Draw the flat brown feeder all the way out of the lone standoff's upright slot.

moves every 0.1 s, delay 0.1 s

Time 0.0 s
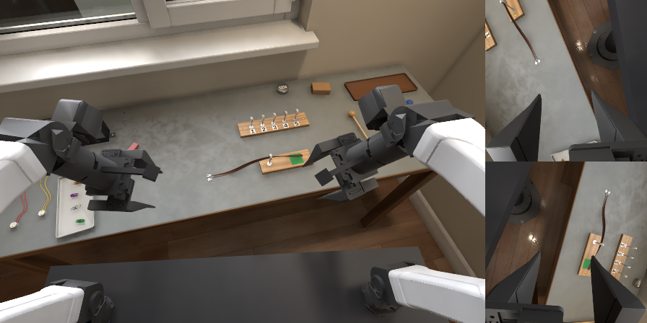C557 R537627318463592515468472590075 L452628313529593521489525404075

hold
R497502503502493498500
R493505508506483495495
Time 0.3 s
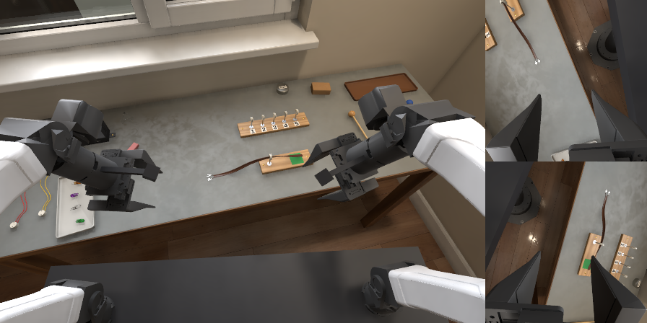C557 R537627318463592515467472590075 L452628313529593521489525404075

R488509515511472492500
R484511520515462490496
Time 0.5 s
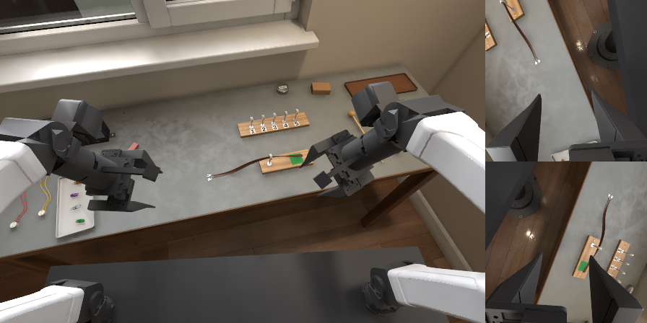C557 R535629320465593514453470583070 L452628313529593521489525404075

R482513522516456488500
R482515523517454487497
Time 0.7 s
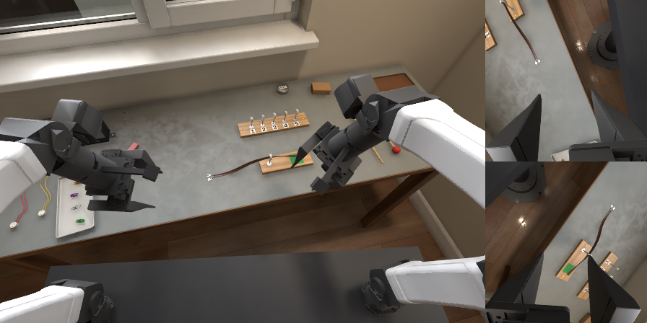C557 R532631324468594514431466564066 L452628313529593521489525404075

R482515522516454487500
R482514522515454487496
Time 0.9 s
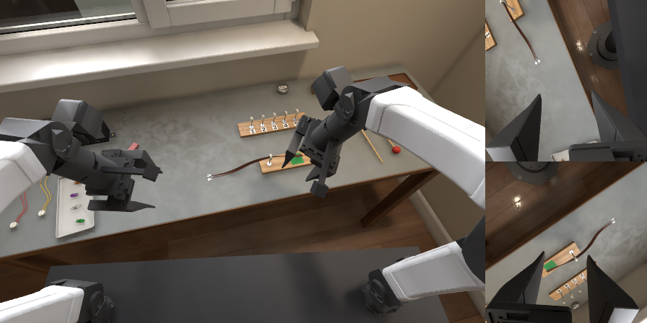C557 R529634328471595516412468535063 L452628313529593521489525404075

R481515523515453487500
R481516522514453487497
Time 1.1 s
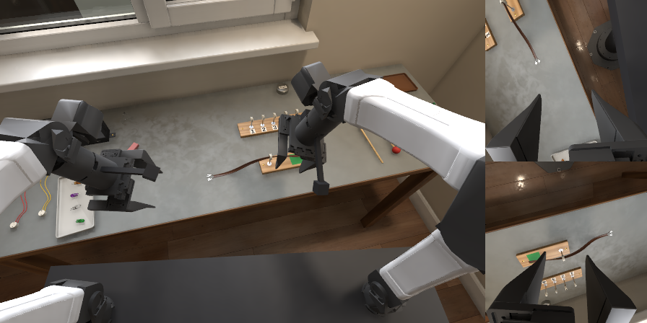C557 R525637332475595517403474502059 L452628313529593521489525404075

R481516522513453487500
R481516523513453487497
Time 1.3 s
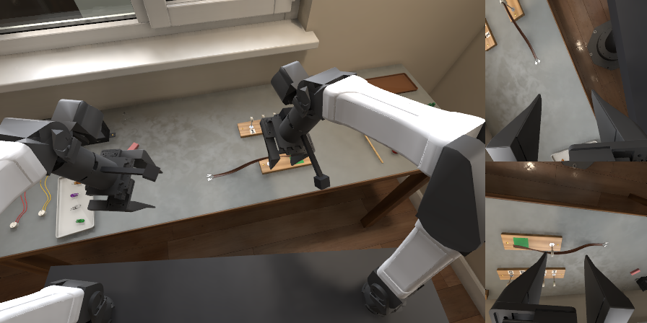C557 R522640336478596518406484468056 L452628313529593521489525404075

R482517522513454487500
R482517521513453486496
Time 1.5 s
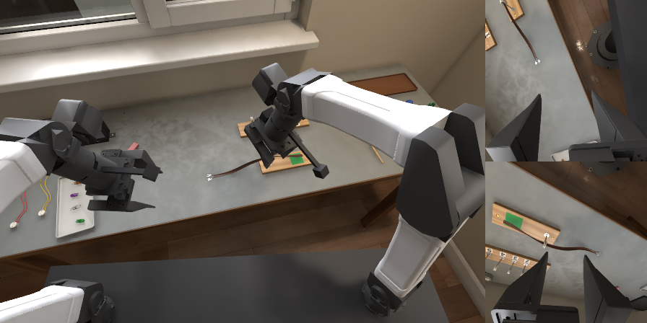C557 R518643340480596519420496440053 L452628313529593521489525404075

R481517522513453485500
R481518522513453485500
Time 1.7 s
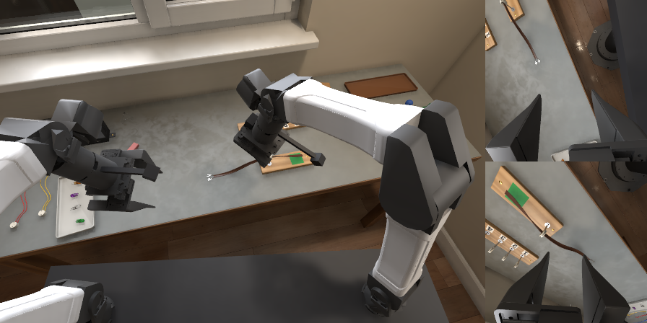C557 R515646344483596522444508418049 L452628313529593521489525404075

R483518521512455486500
R485518518511457486496
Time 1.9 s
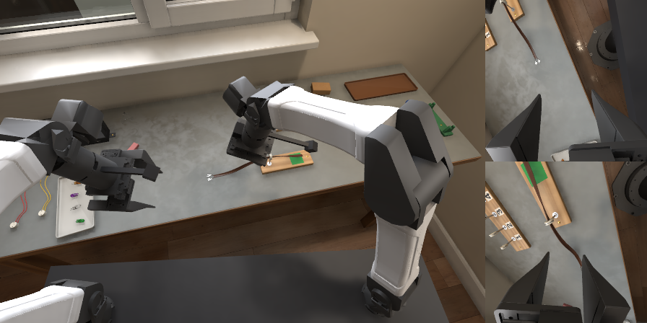C557 R511650348485596525474520406049 L452628313529593521489525404075

R489517514509464488500
R493517509506472490500
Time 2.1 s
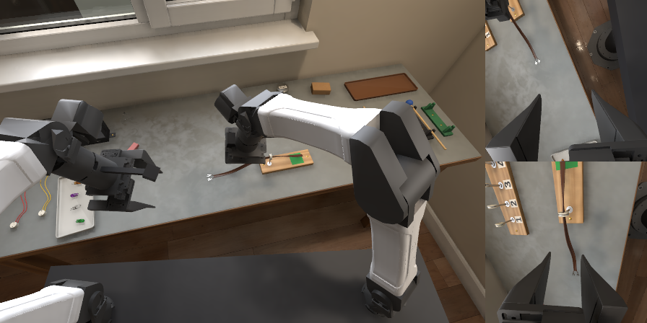C557 R508653352486595528503529404045 L452628313529593521489525404075

R497513505504482493500
R499508502
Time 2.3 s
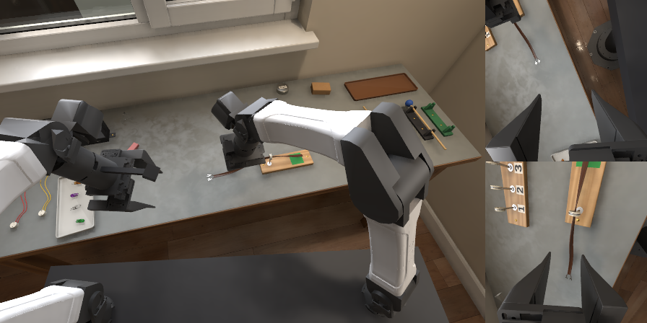C557 R507655354486595529521532408045 L452628313529593521489525404075

hold
hold
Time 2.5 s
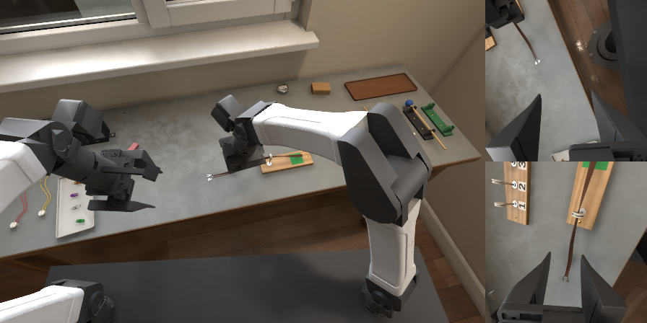C557 R507656354487595530525532409045 L452628313529593521489525404075

R499505500
R498517501
R496529503500501499495
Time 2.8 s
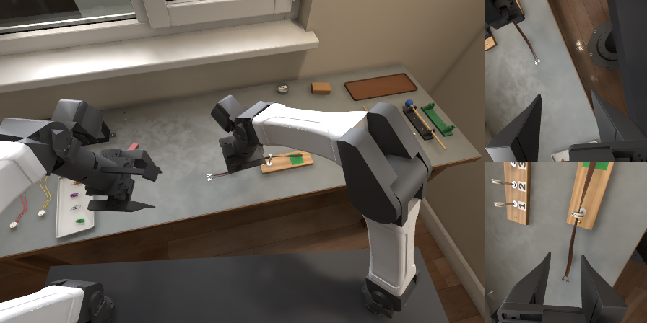C557 R507656354487595530525532409045 L452628313529593521489525404075

R496535503500502499500
R495533503500502499491
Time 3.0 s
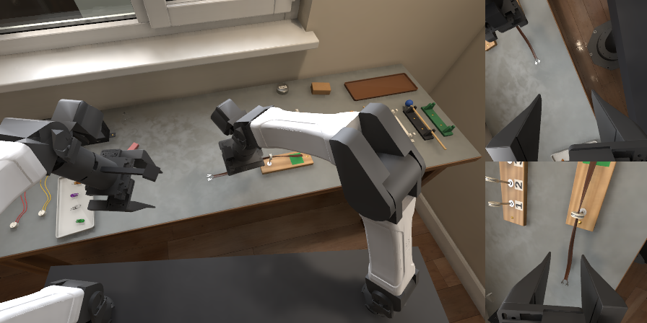C557 R506661354487595530524532408045 L452628313529593521489525404075

R497525502
R498518501500501500500
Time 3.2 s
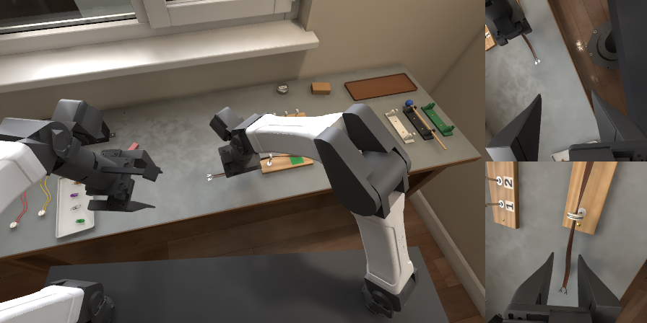C557 R505668355488595530523532408036 L452628313529593521489525404075

hold
hold
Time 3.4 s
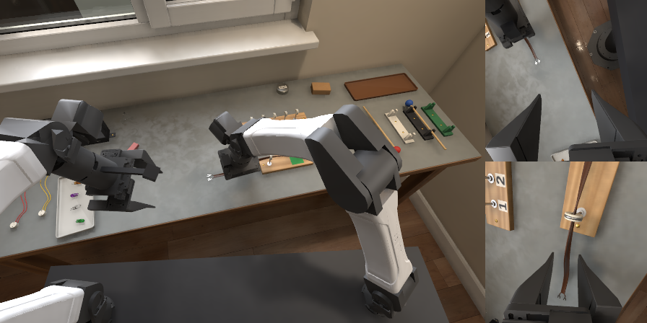C557 R505671356488595530523532408036 L452628313529593521489525404075

R500504499
R500504499500501499464
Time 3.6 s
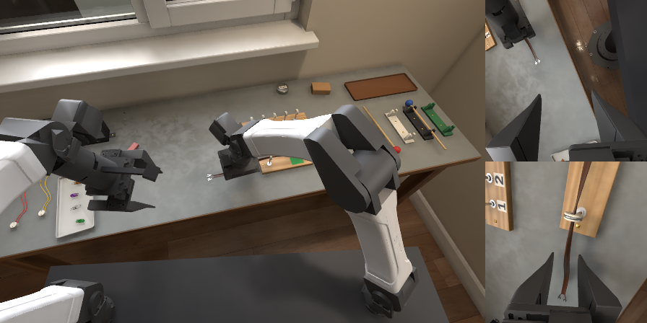C557 R505671356487595530522532408036 L452628313529593521489525404075

hold
hold
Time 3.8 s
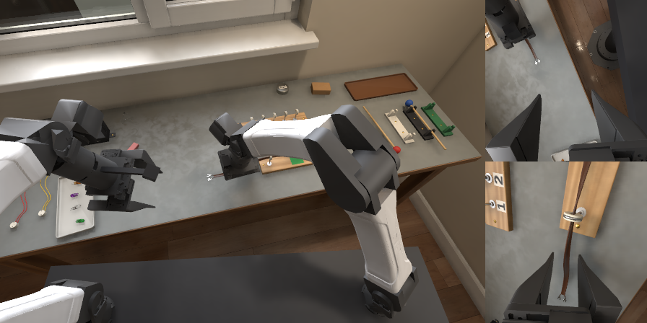C557 R505672356488595530522532408029 L452628313529593521489525404075

hold
hold
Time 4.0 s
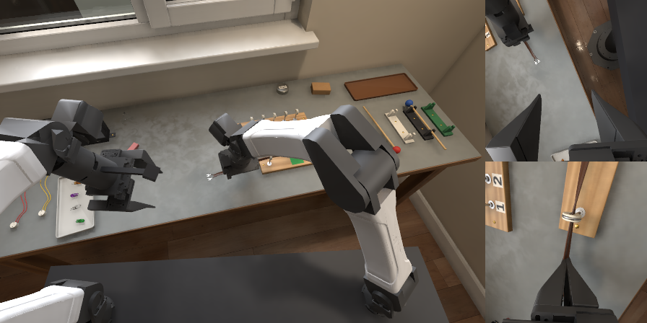C557 R505672355488595530522532408000 L452628313529593521489525404075

hold
hold
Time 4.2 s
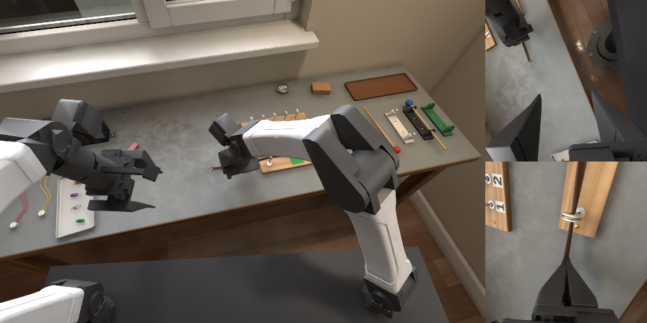C557 R505672355488595530522532408000 L452628313529593521489525404075

hold
hold
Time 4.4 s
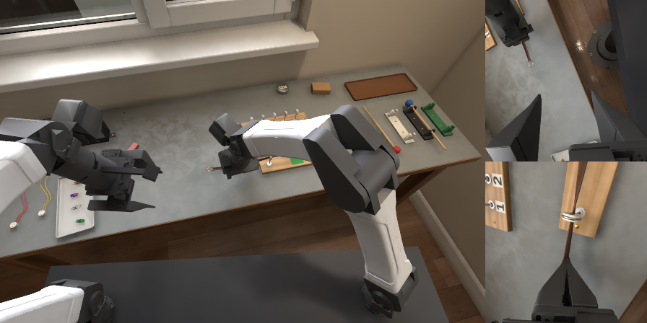C557 R505672355488595530522532408000 L452628313529593521489525404075

hold
R494503499498506504500
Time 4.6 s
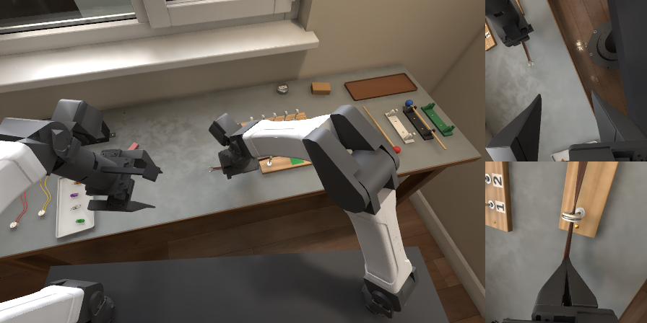C557 R505672355488595530522532408000 L452628313529593521489525404075

R487504499496512508500
R481504499494516511500
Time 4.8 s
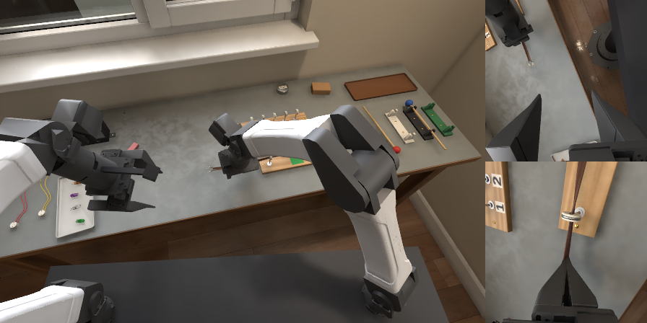C557 R505672356487595530519532407000 L452628313529593521489525404075

R481504499493518512500
R479504498493519513500
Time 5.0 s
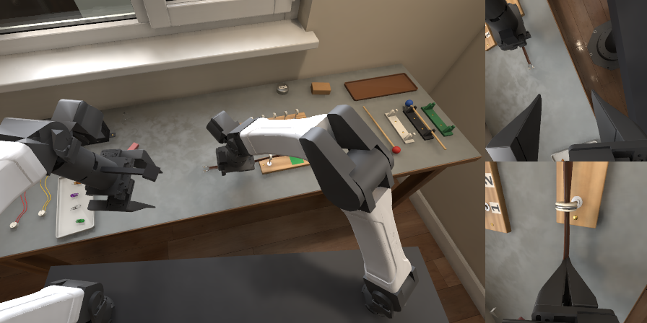C557 R501673356483595528506529405000 L452628313529593521489525404075

R481504498493519513500
R481504499493519512500
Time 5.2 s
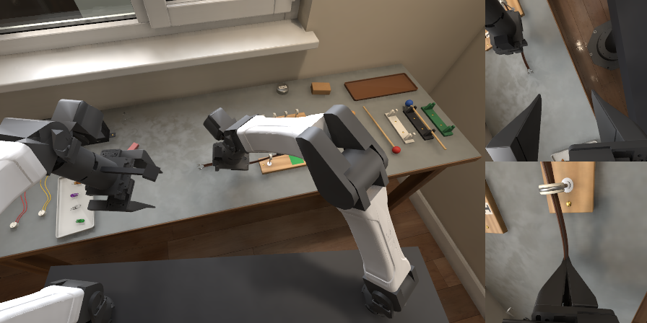C557 R497673355478594526491525404000 L452628313529593521489525404075

R480504500493520513500
R480504500493520513500
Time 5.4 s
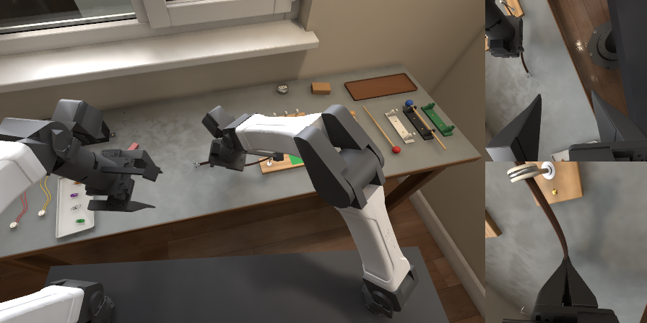C557 R493674355474593525477519405000 L452628313529593521489525404075

R481504500494518512500
R482503500496512508500
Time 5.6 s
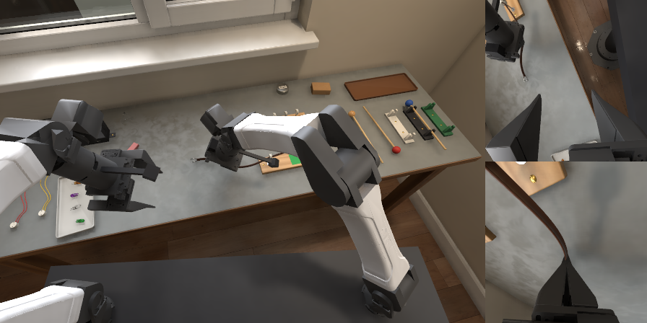C557 R489674354469592524462512408000 L453628313529593521489525404075

R483502501
R484501500
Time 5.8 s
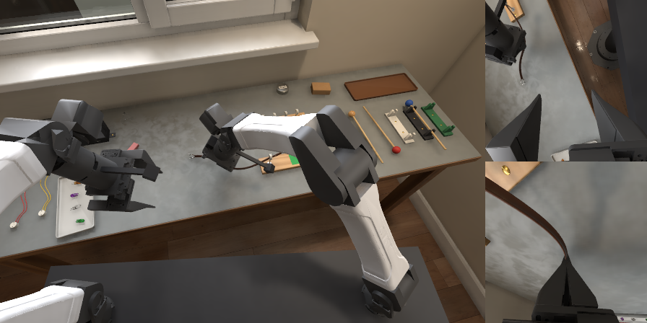C557 R486675354466591524454506412000 L452628313529593521489525404075

R482501498
R482502497
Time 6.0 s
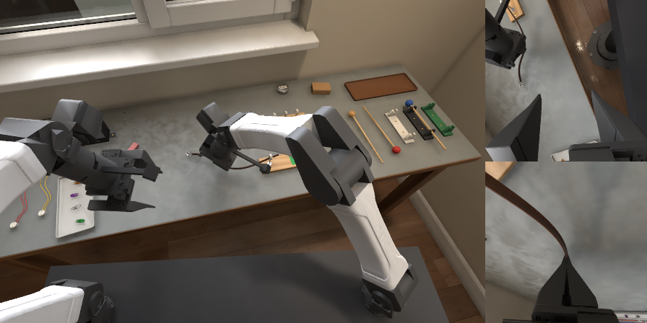C557 R483675355465590525452506412000 L452628313529593521489525404075

R480502497
R480502496
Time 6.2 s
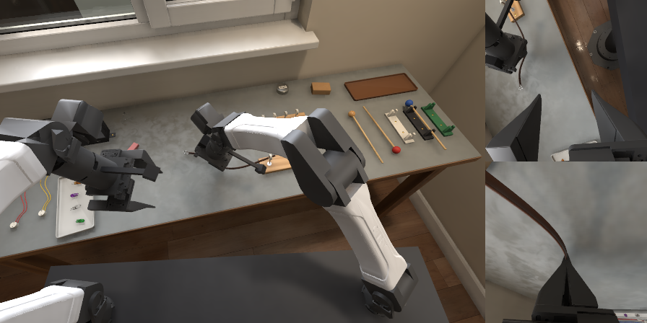C557 R480674354465590525452506412000 L452628313529593521489525404075

R482502497
R489502498
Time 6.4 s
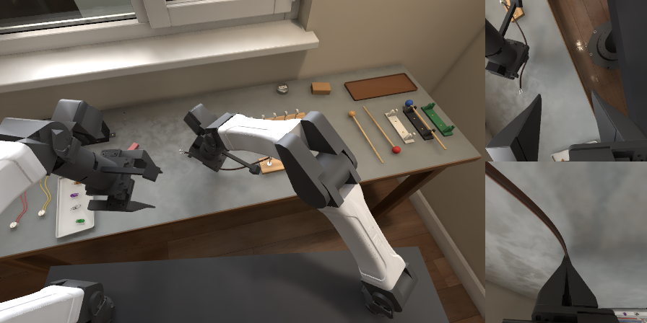C557 R476675354465590525453506412000 L452628313529593521489525404075

hold
hold
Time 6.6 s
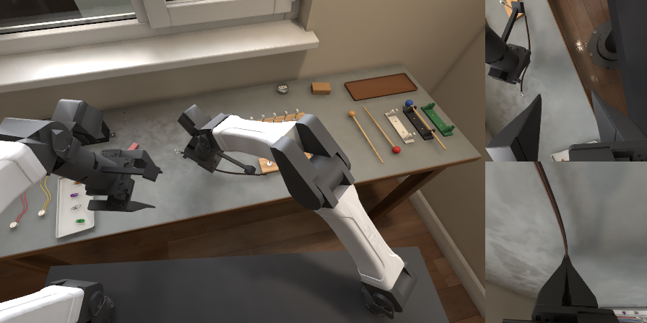C557 R473675353465590525453505412000 L452628313529593521489525404075

hold
hold
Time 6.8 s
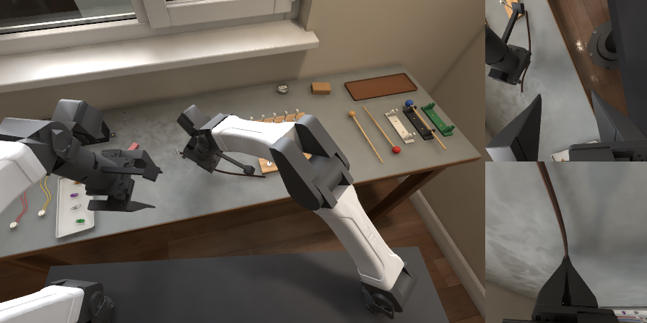C557 R473674353464590525453505412000 L452628313529593521489525404075

hold
hold
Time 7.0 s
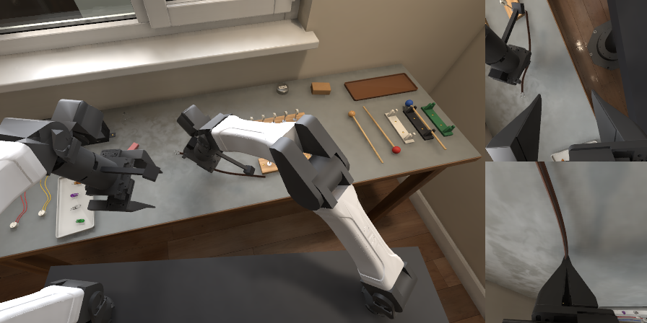C557 R473674353464590525453505412000 L452628313529593521489525404075

hold
hold
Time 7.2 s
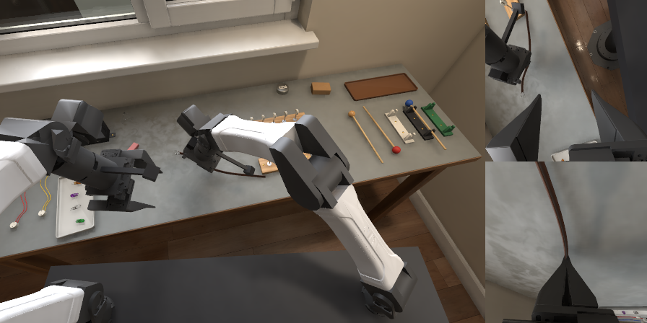C557 R473674353464590525453505412000 L452628313529593521489525404075

hold
R491504497499497498500
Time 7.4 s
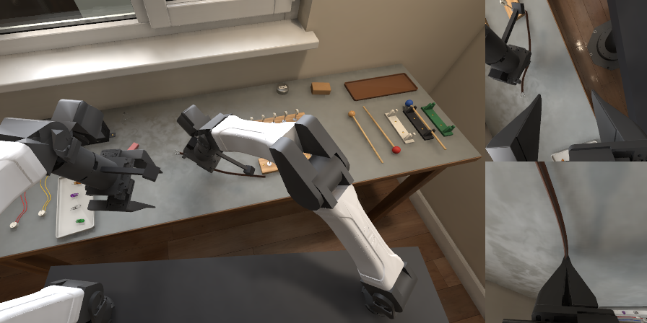C557 R473674353464590525453505412000 L452628313529593521489525404075

R482504494499494498500
R478505494499492498500
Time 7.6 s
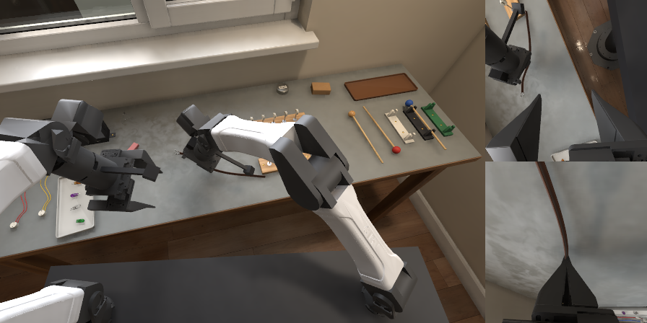C557 R471675353465591524454505411000 L452628313529593521489525404075

R482505493499493497524
R488504496499495498500
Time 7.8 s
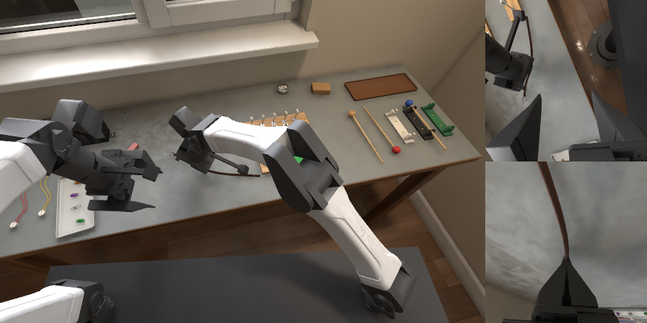C557 R467675352464591522459505409000 L453628313529593521489525404075

R494503497499497499500
R498503498
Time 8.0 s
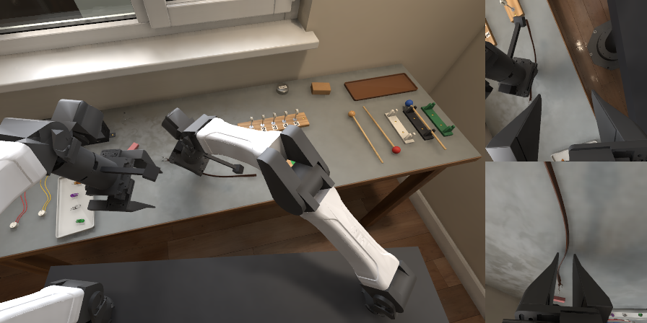C557 R464676351465591520462506408024 L452628313529593521489525404075

hold
hold
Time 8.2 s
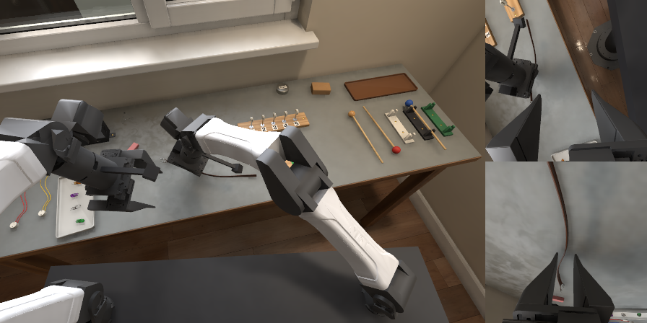C557 R464676351465591520463505407024 L452628313529593521489525404075

R500504498499499499500
hold
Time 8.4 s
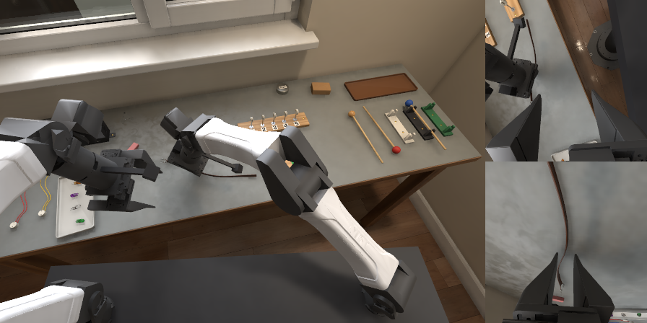C557 R464675351465591520462506407024 L452628313529593521489525404075

R501496495499499499514
R505483494
